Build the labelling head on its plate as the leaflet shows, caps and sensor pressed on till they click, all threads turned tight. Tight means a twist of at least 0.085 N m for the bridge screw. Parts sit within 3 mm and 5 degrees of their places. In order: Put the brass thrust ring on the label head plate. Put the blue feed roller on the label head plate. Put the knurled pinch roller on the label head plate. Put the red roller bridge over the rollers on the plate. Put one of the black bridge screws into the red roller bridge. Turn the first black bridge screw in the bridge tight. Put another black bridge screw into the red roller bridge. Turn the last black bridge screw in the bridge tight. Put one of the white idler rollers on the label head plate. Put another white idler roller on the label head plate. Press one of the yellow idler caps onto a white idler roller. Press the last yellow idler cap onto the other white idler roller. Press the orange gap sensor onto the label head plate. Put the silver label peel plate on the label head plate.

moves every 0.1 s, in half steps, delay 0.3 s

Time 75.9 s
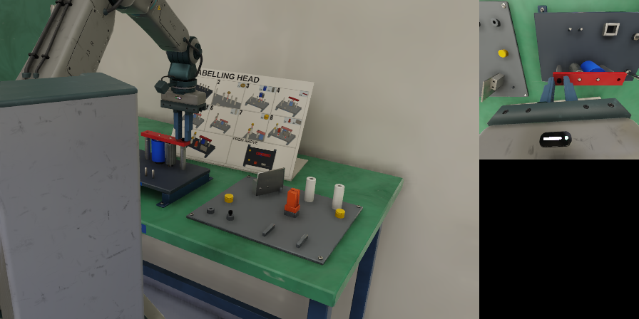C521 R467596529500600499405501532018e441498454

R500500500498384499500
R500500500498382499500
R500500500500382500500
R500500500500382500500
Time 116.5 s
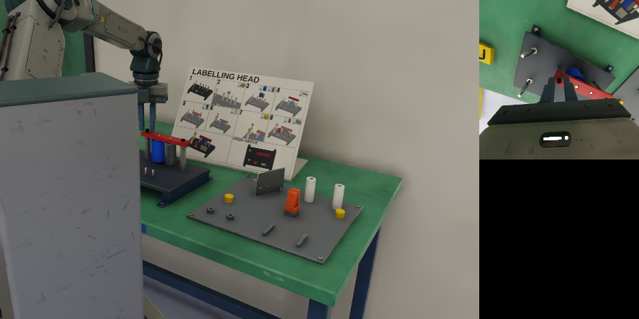C521 R440595544500600500600500501018e408512466

R500500500500410500500
R500500500500388500500
R500498500500382500500
R500498500500382500500
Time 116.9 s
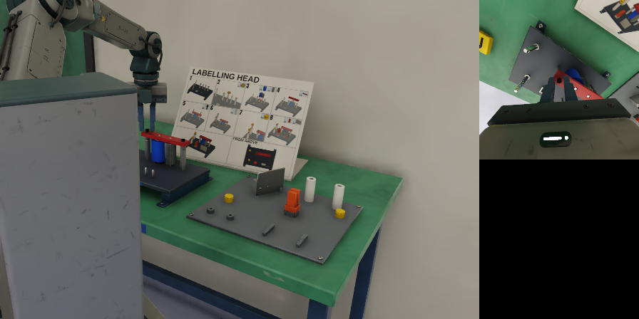C521 R440595544500600499594500533018e410511466

R500500500500382500500
R500500500500382500500
R500500500500384500500
R500500500500384500500
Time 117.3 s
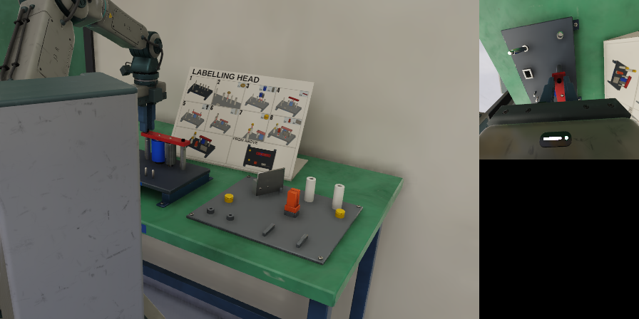C521 R440595544501600499546500589018e415508465

R500498500500382500500
R500498500498382499500
R500500500498382499500
R500502500500384500500
